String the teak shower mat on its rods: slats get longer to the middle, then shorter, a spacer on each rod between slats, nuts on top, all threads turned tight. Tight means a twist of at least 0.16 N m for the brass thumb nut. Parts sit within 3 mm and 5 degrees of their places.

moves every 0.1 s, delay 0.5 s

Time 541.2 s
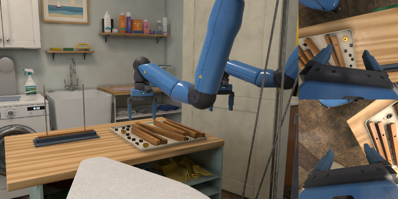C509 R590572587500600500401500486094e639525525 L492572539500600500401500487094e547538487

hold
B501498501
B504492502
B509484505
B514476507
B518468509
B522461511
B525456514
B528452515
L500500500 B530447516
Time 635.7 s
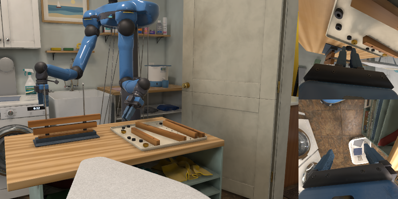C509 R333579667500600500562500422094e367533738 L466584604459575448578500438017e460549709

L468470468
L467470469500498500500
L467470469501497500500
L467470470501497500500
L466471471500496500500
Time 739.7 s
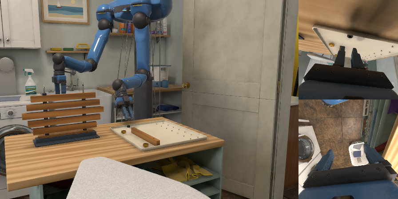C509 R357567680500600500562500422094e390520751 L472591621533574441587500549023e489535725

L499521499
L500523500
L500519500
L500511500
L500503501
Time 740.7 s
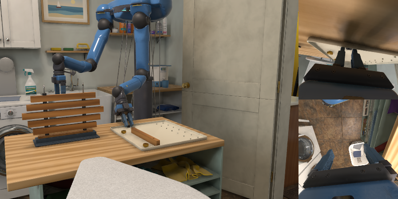C509 R356567680500600500562500422094e390520751 L472601620533574441587500549023e488536723

hold
hold
hold
hold
L500486500
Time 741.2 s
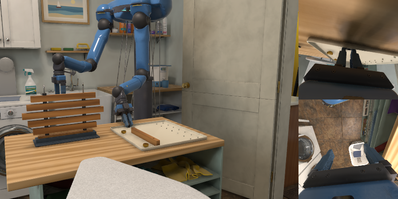C509 R356567680500600500562500422094e390520751 L472601621533574441587500549016e488536723

L499470500
L496459498
L492453494
L484453487
L478456481
L472460476
L469463473
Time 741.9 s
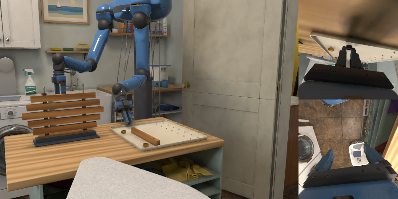C509 R357567680500600500562500422094e390520751 L471594620533574441587500549016e488535725

L469464473
L469464474
L469464474
L470464474
L469465474
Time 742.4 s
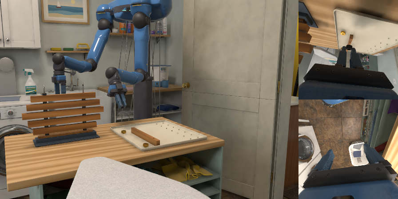C509 R357567680500600500562500422094e390520751 L462570613533574441587500549016e483536715

L467466473
L466467472500501500500
L466469473
L468472475
L472477477
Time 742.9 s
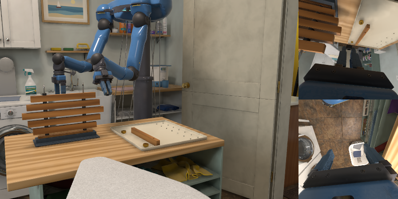C509 R357567680500600500562500422094e390520751 L444550598533574441587500549016e469531694

L480486483
L488495491
L495502496
L499504499
hold
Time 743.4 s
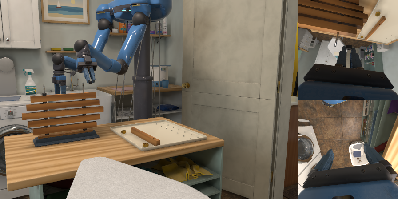C509 R356567680500600500562500422094e390520751 L426533583533574441587499549016e452519676

hold
hold
L500503500
L500507500
L501508500
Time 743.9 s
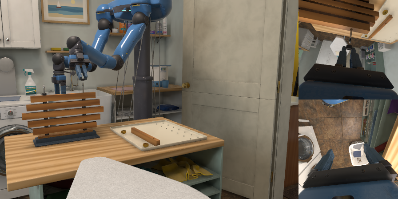C509 R357567680500600500562500422094e390520751 L420530577533574441588500548016e448513671

L501509500
L500516500
L500523500
L500525501
L500521500500500501512
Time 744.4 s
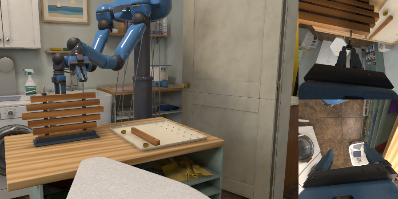C509 R356567680500600500562500422094e390520751 L420533577533574441588500548016e448514671

L500512500
L501504500500500500500
hold
L500499501
hold
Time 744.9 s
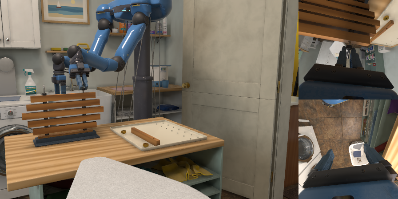C509 R356567680500600500562500422094e390520751 L420543577533574441588500548016e449516673

hold
hold
L494496511
L489493521
L490494521500502500500
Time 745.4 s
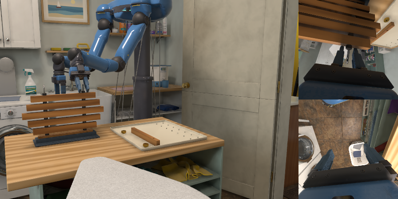C509 R357567680500600500562500422094e390520751 L420545577532574441587500548028e450516673

L494495516501505500504
L500497513502509501500
L503498510503512501500
L507500508504515501500
L509500507504518501500
L510500506504519501500
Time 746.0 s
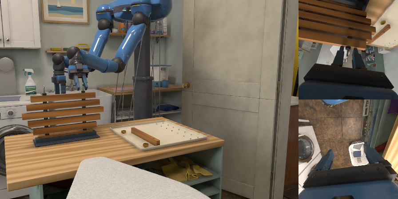C509 R357567680500600500562500422094e390520751 L416543584531574441588500547028e449518677

L510500506504518501500
L510501505504518500500
L510501504504518500500
L511502503504518500500
L512502503504518500500
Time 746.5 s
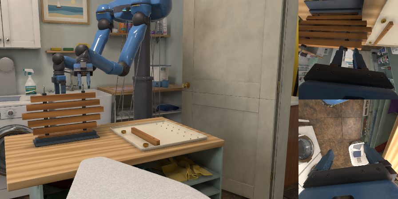C509 R357567680500600500562500422094e390520751 L418542589515578439597500524032e457524683

L513502503504518499500
L513502502504518499500
L512504502504518498500
L513505502504518498500
L513505501504519498500
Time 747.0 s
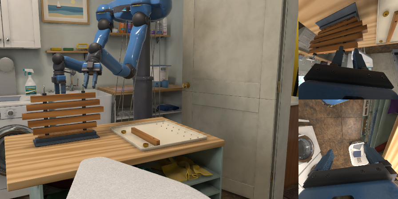C509 R356567680500600500562500422094e390520751 L424543592494583444599500489032e466528687

L514505500504519498500
L514505500504518497500
L514505499503518497500
L515506499503518497500
L515507499503518497500
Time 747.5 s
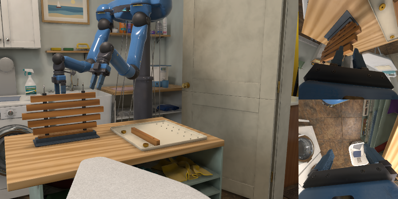C509 R357567680500600500562500422094e390520751 L431545593478587456589500455032e472529686

L515507498503518496500
L516508497503518496500
L517509496502518496500
L517509495502518496500
L517508495502518496500
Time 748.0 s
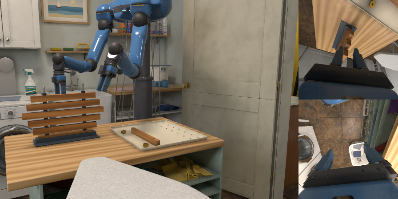C509 R357567680500600500562500422094e390520751 L439548593469591471568500427032e475527681

L517508496501518496500
L517509495501518495500
L517509495500518495500
L518509494500518495500
L518510495500518495500
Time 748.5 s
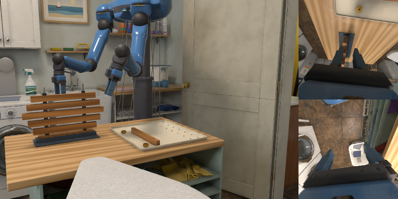C509 R357567680500600500562500422094e390520751 L448553591468594487539500408032e478524674

L518509494500518495500
L519510494499518496500
L520509493499518496500
L519510494499518495500
L519510493498518495500
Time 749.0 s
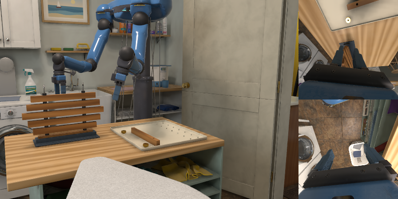C509 R357567680500600500562500422094e390520751 L457558588474597499504500400032e480520667

L519510493498518496500
L519509492498519496500
L520510492497519496500
L520511492497518496500
L519511492497518496500
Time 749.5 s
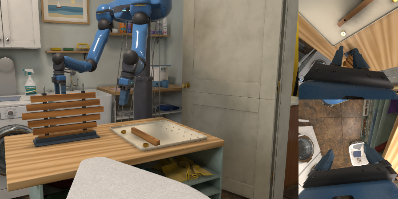C509 R357567680500600500562500422094e390520751 L467564585483598505470500405032e482516661

L519512492497518496500
L519512492496518497500
L518512492496517498500
L516513493497515498500
L511512495498510498500
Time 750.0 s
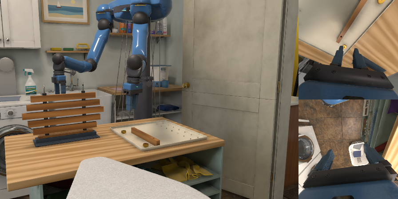C509 R357567680500600500562500422094e390520751 L478570580492600506438500421032e484513657

L506511497498506499500
L503509499
L501506500
L500503500
hold
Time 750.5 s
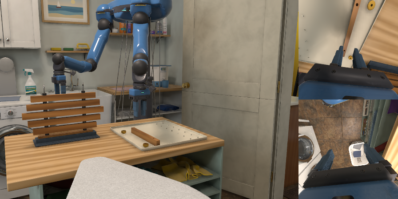C509 R357567680500600500562500422094e390520751 L488577576499600501416500446032e487511655

hold
hold
hold
L500499501
L499499501
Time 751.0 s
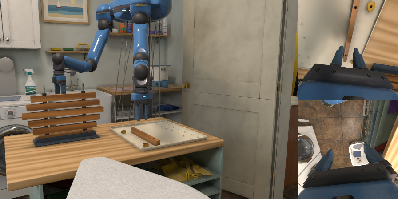C509 R357567680500600500562500422094e390520751 L490581575500600500413500450032e487510654

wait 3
R500502500 L500502500
R500509500e500509500 L500509500e500509500
R500516500e500518500 L500516500e500518500
R500519500e500521500 L500519500e500522501
R500516500e500518500 L500516500e500518500
